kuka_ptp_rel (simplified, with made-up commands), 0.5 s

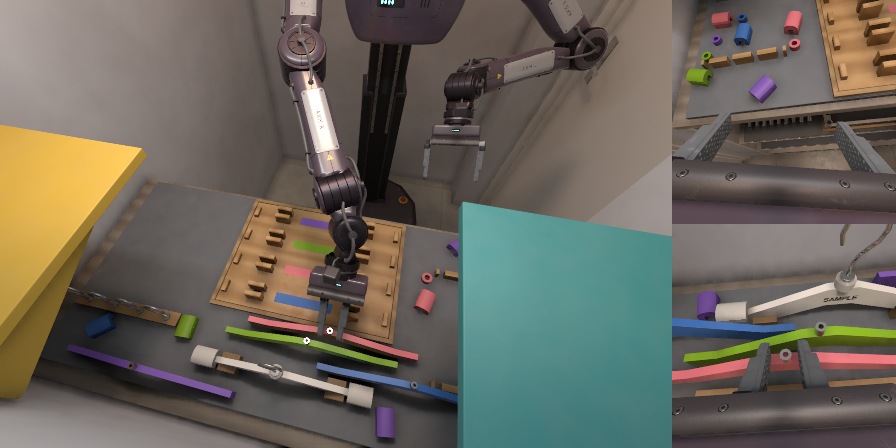R joints 70 1 -95 23 -25 -25 -71, 809 -121 963, 73 -11 -67, -14 -99 0, 28. L joints 11 55 -69 134 46 -67 13, 414 152 1009, 71 -1 -71, -25 -94 -24, 110. Torso joints 863. Base. Camera 959 -96 1595, -54 -5 -84, -8 100 -1

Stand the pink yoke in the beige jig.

R: PTP_REL {A1 0.00, A2 0.06, A3 0.00, A4 0.08, A5 0.00, A6 -0.02, A7 0.02}
R: GRIP(0.0)
L: PTP_REL {A1 0.07, A2 -0.03, A3 -0.10, A4 -0.01, A5 0.12, A6 -0.02, A7 -0.09}
